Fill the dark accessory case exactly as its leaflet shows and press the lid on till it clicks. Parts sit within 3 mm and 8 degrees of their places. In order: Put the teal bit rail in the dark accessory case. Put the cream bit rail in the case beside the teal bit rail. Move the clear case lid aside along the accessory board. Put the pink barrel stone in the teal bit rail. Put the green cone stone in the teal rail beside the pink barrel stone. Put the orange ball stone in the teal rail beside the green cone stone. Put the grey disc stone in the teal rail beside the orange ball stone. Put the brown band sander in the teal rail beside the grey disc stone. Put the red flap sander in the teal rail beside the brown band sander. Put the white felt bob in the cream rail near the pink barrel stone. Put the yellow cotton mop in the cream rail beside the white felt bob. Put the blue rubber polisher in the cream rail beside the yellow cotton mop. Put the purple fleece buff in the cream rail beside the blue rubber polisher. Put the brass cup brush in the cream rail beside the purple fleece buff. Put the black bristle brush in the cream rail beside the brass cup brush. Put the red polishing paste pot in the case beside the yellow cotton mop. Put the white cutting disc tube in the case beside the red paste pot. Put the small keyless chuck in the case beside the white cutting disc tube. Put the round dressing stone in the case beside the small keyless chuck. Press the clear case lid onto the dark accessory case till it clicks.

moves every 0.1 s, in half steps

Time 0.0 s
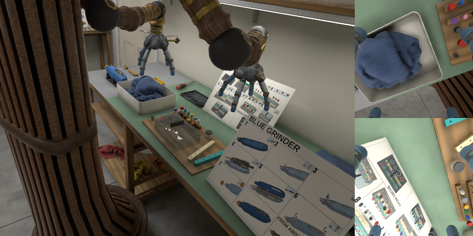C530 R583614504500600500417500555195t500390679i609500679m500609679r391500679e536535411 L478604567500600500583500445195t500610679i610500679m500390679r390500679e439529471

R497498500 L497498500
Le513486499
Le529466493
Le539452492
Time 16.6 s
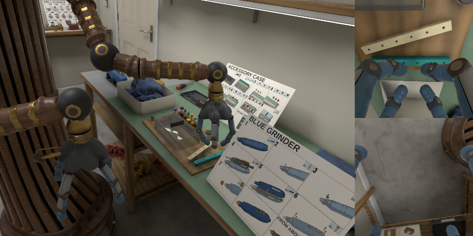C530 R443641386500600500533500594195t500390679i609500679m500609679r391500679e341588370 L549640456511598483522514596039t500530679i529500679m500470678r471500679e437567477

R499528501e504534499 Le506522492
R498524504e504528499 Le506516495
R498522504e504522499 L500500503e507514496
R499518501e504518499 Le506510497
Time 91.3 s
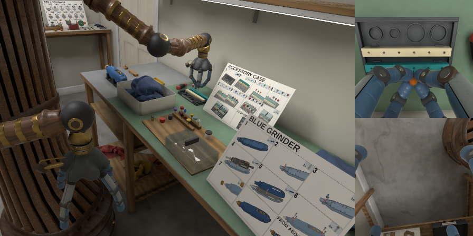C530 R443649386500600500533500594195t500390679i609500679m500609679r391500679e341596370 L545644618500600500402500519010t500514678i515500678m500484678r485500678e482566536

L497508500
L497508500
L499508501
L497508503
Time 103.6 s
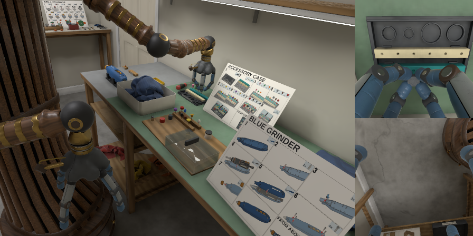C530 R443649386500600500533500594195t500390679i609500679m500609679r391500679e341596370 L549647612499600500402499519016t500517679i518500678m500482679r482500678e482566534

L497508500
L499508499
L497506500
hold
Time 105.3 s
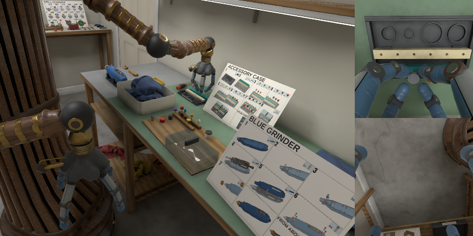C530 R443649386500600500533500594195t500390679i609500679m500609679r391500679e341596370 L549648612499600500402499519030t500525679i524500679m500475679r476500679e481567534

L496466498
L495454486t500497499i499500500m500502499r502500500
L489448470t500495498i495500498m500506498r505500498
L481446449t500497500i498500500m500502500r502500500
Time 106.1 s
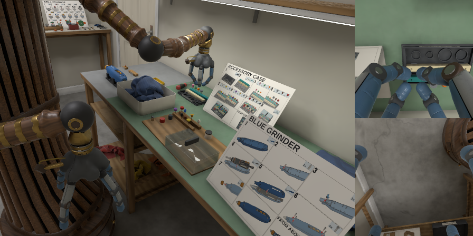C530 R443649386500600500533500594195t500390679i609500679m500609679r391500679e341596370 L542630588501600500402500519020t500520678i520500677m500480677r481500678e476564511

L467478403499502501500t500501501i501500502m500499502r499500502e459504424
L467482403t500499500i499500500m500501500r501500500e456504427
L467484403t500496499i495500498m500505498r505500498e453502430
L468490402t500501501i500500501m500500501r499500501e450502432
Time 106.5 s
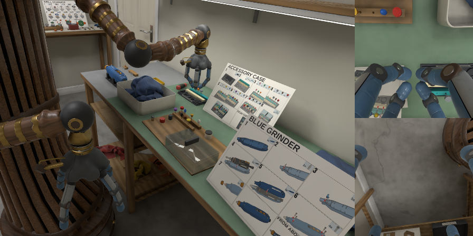C530 R443649386500600500533500594195t500390679i609500679m500609679r391500679e341596370 L535626567501600500402501520015t500517678i518500677m500483677r483500677e465566494

L468496402t500502501r498500501e447502435
L468502402499502501500i503500502m500497502e442502439
L468504402e441502443
L468510405e439502447
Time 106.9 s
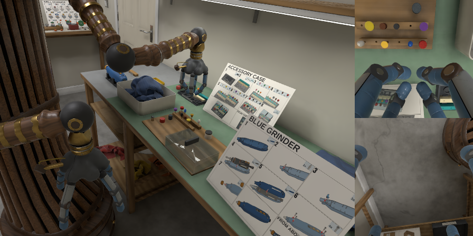C530 R443649386500600500533500594195t500390679i609500679m500609679r391500679e341596370 L529626548501600500402501521020t500520679i520500679m500480679r480500679e451567479

L469516406e439502453
L473522414e443502460
L476528425499502501500e448504469
L479534441e457508479
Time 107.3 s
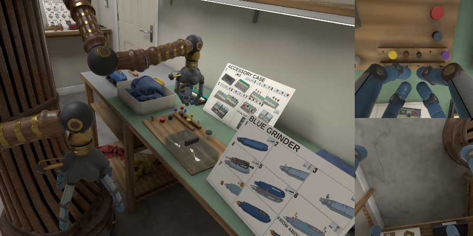C530 R443649386500600500533500594195t500390679i609500679m500609679r391500679e341596370 L522632526501600500402501521021t500520679i520500679m500480679r480500679e437568470

L485538457e468508488
L490540474e480510496
L495534488e490510501
L497524497
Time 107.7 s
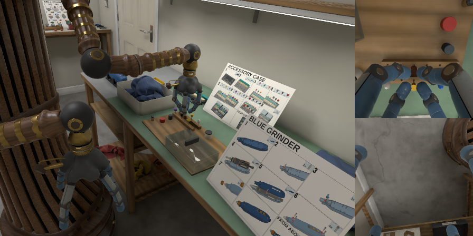C530 R443649386500600500533500594195t500390679i609500679m500609679r391500679e341596370 L521640521500600500402500521021t500520679i520500679m500480679r480500679e431570468

hold
L499500501500500500500
hold
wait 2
L500500503
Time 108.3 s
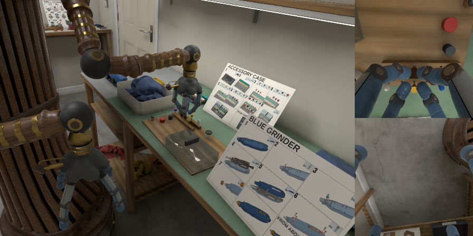C530 R443649386500600500533500594195t500390679i609500679m500609679r391500679e341596370 L521641521500600500402500521021t500520679i520500679m500480679r480500679e431571468

L500500506
L500500506
hold
hold
L500510503
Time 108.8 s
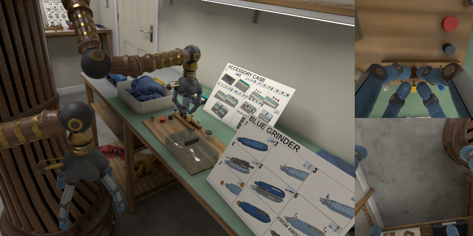C530 R443649386500600500533500594195t500390679i609500679m500609679r391500679e341596370 L521641521500600500402500521021t500520679i520500679m500480679r480500679e431571469

L499522501
L497526503
L498524504
L498520504
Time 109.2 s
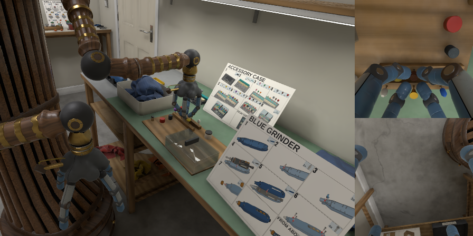C530 R443649386500600500533500594195t500390679i609500679m500609679r391500679e341596370 L521646521500600500402500521021t500520679i520500679m500480679r480500679e430573470

L499516501
hold
hold
Lt500497500i497500500m500503500r502500500
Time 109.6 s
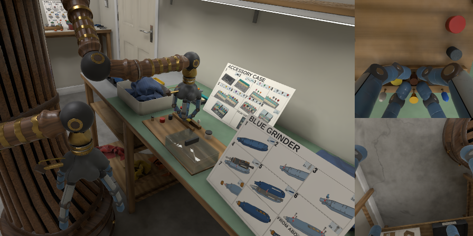C530 R443649386500600500533500594195t500390679i609500679m500609679r391500679e341596370 L521648521500600500402500521021t500520679i520500679m500480679r480500679e430574470

Lt500495500i495500500m500505500r504500500
Lt500495500i494500500m500506500r504500500
Lt500495500i494500500m500506500r505500500
Lt500495500i494500499m500506499r505500500
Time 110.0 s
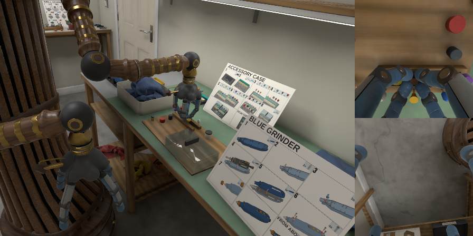C530 R443649386500600500533500594195t500390679i609500679m500609679r391500679e341596370 L521648521500600500402500521011t500515680i515500680m500484680r484500679e430574470

Lt500498499i498500498m500503498r501500499
Lt500496497i493500496m500507496r505500497
Lt500493495i489500494m500512493r510500494
Lt500491495i487500493m500514492r512500493
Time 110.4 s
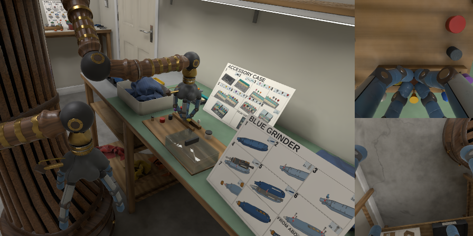C530 R443649386500600500533500594195t500390679i609500679m500609679r391500679e341596370 L521648521500600500402500521009t500514679i514500679m500485679r485500679e430574470

hold
hold
L500482503
L500462506e509482492
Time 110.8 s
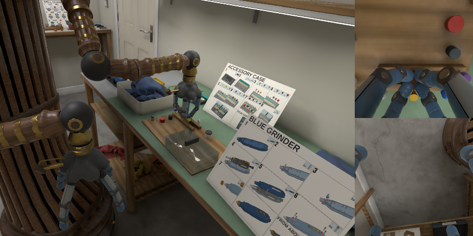C530 R443649386500600500533500594195t500390679i609500679m500609679r391500679e341596370 L521646521500600500402500521009t500514679i514500679m500486679r485500678e430573470

L501448513e517478492
L504442526e526480498
L512444549e542486511
L518450570e555488523
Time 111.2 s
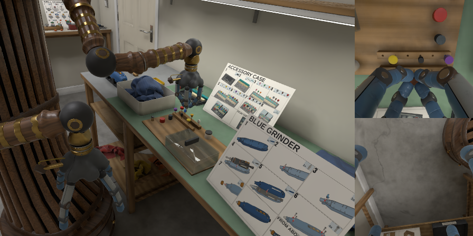C530 R443649386500600500533500594195t500390679i609500679m500609679r391500679e341596370 L523634529500600500402500521009t500514679i514500679m500486679r485500678e435569470

L522464588e565492536
L526474595e568494546
L527482599500498500500e568496552
L526486600e566496556
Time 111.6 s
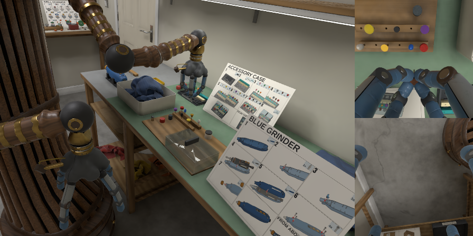C530 R443649386500600500533500594195t500390679i609500679m500609679r391500679e341596370 L529628549500600500402500520009t500514679i514500679m500486679r485500678e450568479

L526490600e565496560
L529492601e563494564
L533494599501498499500e562492568
L535494598e559488571
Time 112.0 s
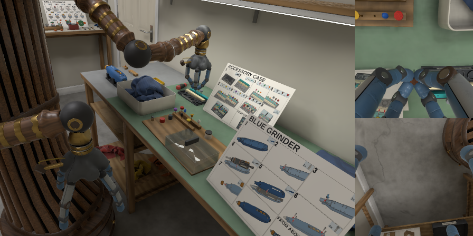C530 R443649386500600500533500594195t500390679i609500679m500609679r391500679e341596370 L536627571499600500402499520009t500514679i514500679m500486679r485500678e465566493

L538500595e557486575
L542504594500498497500e554486578
L543514590e548488580
L542522586e543488580
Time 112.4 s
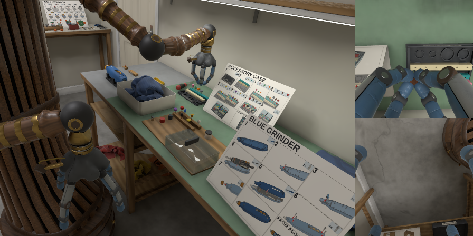C530 R443649386500600500533500594195t500390679i609500679m500609679r391500679e341596370 L546629591499600499402499519009t500514679i514500679m500486679r485500678e477563511

L539530576
L533536564
L526538547
L517540531
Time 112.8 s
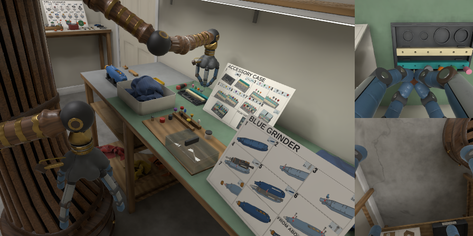C530 R443649386500600500533500594195t500390679i609500679m500609679r391500679e341596370 L553637604499600499402499519009t500514679i514500679m500486679r485500678e483562527

L509536516
L503530506
L499516501
hold
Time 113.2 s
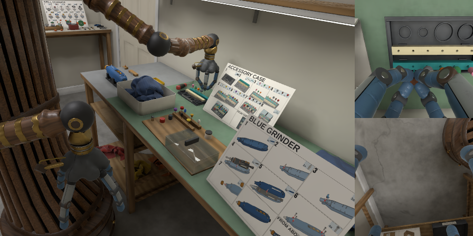C530 R443649386500600500533500594195t500390679i609500679m500609679r391500679e341596370 L554643606500600500402500519009t500514679i514500679m500486679r485500678e482564531

hold
L499498499
hold
L499498499
L497498497
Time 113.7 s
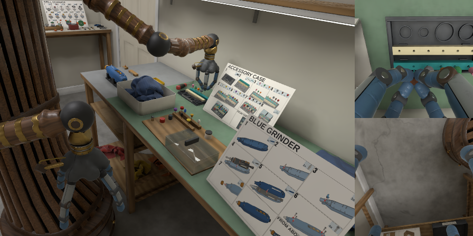C530 R443649386500600500533500594195t500390679i609500679m500609679r391500679e341596370 L554643606500600500402500519009t500514679i514500679m500486679r485500678e482564530

hold
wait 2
L499500501
L500504500
L499508499
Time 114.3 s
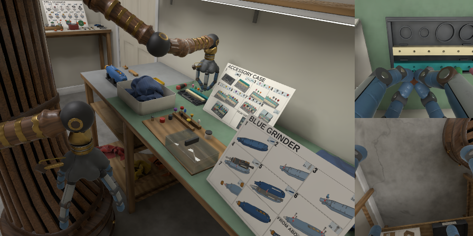C530 R443649386500600500533500594195t500390679i609500679m500609679r391500679e341596370 L554643605500600500402500519009t500514679i514500679m500486679r485500678e482564530

L497508500e503496503
L497508500
L500508500
L497508500
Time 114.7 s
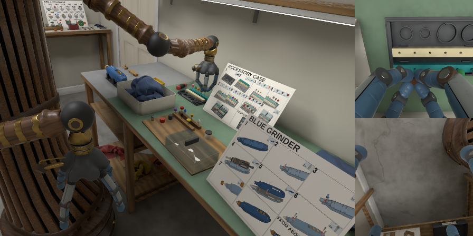C530 R443649386500600500533500594195t500390679i609500679m500609679r391500679e341596370 L554646605500600500402500519009t500514679i514500679m500486679r485500678e482564530

L497506500
L497508500
L499508501
L499508501
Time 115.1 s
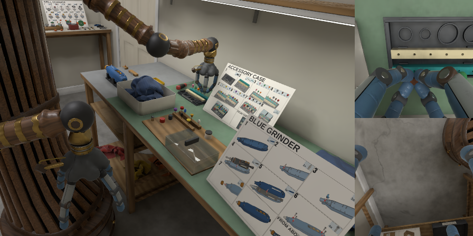C530 R443649386500600500533500594195t500390679i609500679m500609679r391500679e341596370 L554647605500600500402500519009t500514679i514500679m500486679r485500678e482565531

L499508499
L499506499
hold
hold
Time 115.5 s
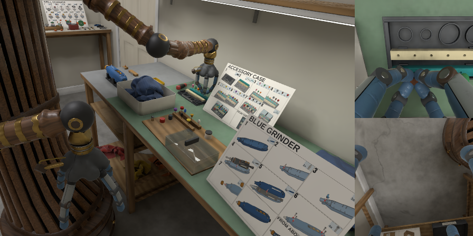C530 R443649386500600500533500594195t500390679i609500679m500609679r391500679e341596370 L554649605500600500402500519009t500514679i514500679m500486679r485500678e481566531

hold
Lt500496498i494500497m500506497r505500497
Lt500499500i499500500m500501500r501500500
Lt500501500i501500500m500499500r499500500
Lt500502500i502500500m500499500r499500500
Lt500502499i502500499m500498499r498500499
Lt500503499i503500499m500497499r497500499
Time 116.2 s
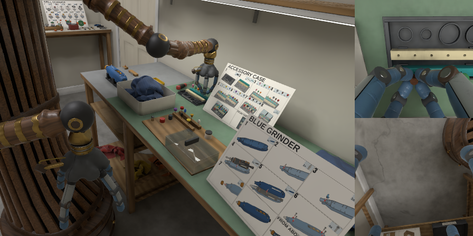C530 R443649386500600500533500594195t500390679i609500679m500609679r391500679e341596370 L554649605500600500402500519013t500517679i516500679m500484680r483500679e481566531

hold
Lt500502500i503500500
L497494500t500503500i504500500m500496500r497500501
L497490500
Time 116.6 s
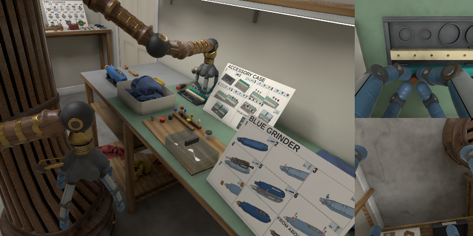C530 R443649386500600500533500594195t500390679i609500679m500609679r391500679e341596370 L554649605500600500402500519019t500519678i519500678m500481679r480500678e481566531

L497480500
L497466500
L492454491t500502500i502500500m500499500r498500500
L481448476e500488465
